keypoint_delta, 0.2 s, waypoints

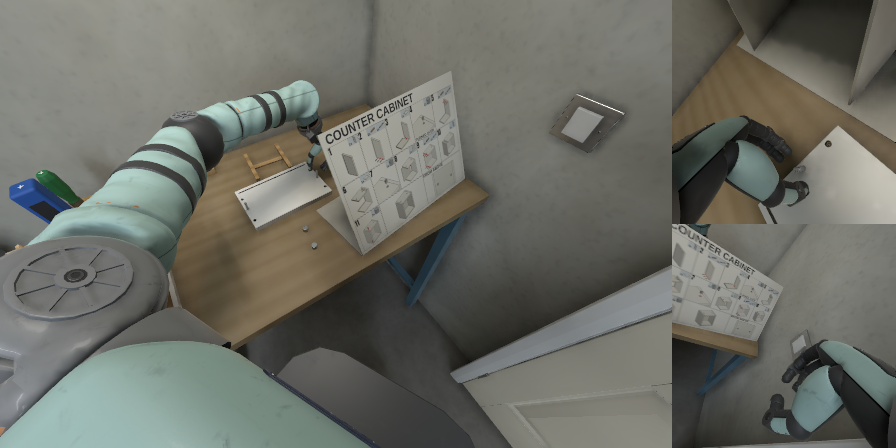R 397 182 185, 0 100 0, 6 0 100, 9, tips 14 24 90, 15 55 91, 5 37 62. L -68 508 598, -33 92 -22, -77 -40 -51, 34, tips 13 -16 104, 17 -62 105, 3 -64 105. Base. Head 29 50. Camera 564, -2 80 61, 100 3 0

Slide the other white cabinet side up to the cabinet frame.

R500500499500500506500500497t500500500m500500500 L500499500505504503494498496t500497500i500504500m500505500 B500500500 E500500
